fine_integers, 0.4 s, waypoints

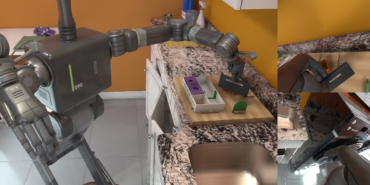R 350 -362 1264, 0 0 -100, 100 0 0, 96, tips 15 -12 123, 21 106 124, 4 106 125, -13 107 122, -28 104 102. L 454 545 1077, 0 0 -100, -7 -100 0, 6, tips 15 -38 124, 20 -59 126, 3 -58 125, -10 -40 66, -21 -39 59. Base. Camera 819 -566 1663, -55 65 -52, 76 65 0
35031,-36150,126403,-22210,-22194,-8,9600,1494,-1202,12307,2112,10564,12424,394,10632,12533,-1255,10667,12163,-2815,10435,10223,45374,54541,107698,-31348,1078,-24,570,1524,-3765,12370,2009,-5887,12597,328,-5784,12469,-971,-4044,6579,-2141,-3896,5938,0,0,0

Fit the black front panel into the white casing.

34989,-36132,126426,-22220,-22202,-19,9600,1492,-1200,12307,2112,10562,12425,393,10631,12533,-1256,10666,12164,-2816,10434,10224,40303,55987,108540,-30205,8573,3,0,1535,-5016,11912,1994,-5236,12388,379,-5266,12222,-972,-4047,6582,-2124,-3895,5950,-4,-2,2
